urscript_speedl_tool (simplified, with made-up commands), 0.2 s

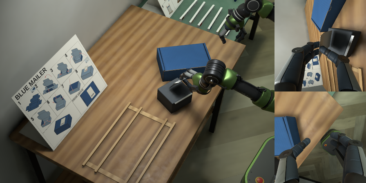R 448 1298 1426, 8 99 11, 97 -10 20, 53, tips 0 -36 145, 12 34 146, -12 35 147. L 200 1269 1143, -47 53 70, 30 85 -44, 0, tips 0 6 144, 12 -7 146, -12 -6 147. Base. Camera 1444, 0 76 65, 100 0 0

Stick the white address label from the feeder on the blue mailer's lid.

right: speedl(in_tool([0.000, 0.000, 0.000, 0.00, 0.00, 0.00]), a=5)
right: rq_move(147)
right: set_thumb([0.000, 0.000, 0.000])
right: set_index([0.000, 0.000, 0.000])
right: set_middle([0.000, 0.000, 0.000])
left: speedl(in_tool([0.116, -0.080, 0.092, -0.02, 0.27, 0.17]), a=5)
left: rq_move(255)
left: set_thumb([0.000, 0.000, 0.000])
left: set_index([0.000, 0.000, 0.000])
left: set_middle([0.000, 0.000, 0.000])
set_base([0.000, 0.000, 0.00])
